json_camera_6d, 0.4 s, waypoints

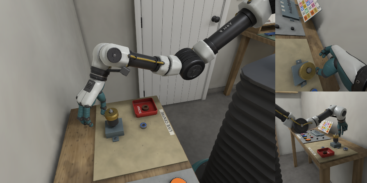R -148 90 563, 6 81 59, -59 50 -64, 48, tips 16 21 123, 24 84 126, 6 83 126, -10 40 66, -22 39 59. Base. Camera 492, -5 -81 -58
{"arm": {"position": [-0.148, 0.090, 0.563], "rotation": [0.809, 0.307, -0.502, -0.585, 0.502, -0.637], "gripper": 0.048, "thumb": [0.016, 0.021, 0.123], "index": [0.024, 0.084, 0.126], "middle": [0.006, 0.083, 0.126], "ring": [-0.010, 0.040, 0.066], "little": [-0.022, 0.039, 0.059]}, "base": [0.000, 0.000, 0.000]}

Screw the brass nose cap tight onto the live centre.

{"arm": {"position": [-0.104, 0.078, 0.577], "rotation": [0.890, 0.224, -0.398, -0.453, 0.538, -0.711], "gripper": 0.058, "thumb": [0.014, 0.010, 0.125], "index": [0.024, 0.084, 0.125], "middle": [0.006, 0.084, 0.126], "ring": [-0.010, 0.040, 0.066], "little": [-0.021, 0.039, 0.059]}, "base": [0.000, 0.000, -0.001]}
